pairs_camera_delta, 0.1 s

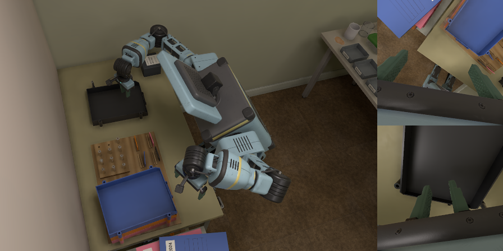R -346 -180 1871, -9 54 83, -71 -62 33, 32. L 1 223 1271, -9 55 83, -71 -62 33, 110. Base. Camera 1611, 8 -55 -83

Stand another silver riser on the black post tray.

R: position x=-4 y=+45 z=-29 rotation rx=+0.4 ry=-2.7 rz=-4.2 | L: position x=+0 y=+0 z=+0 | base forward=+0 left=+0 turn_left=+0.0
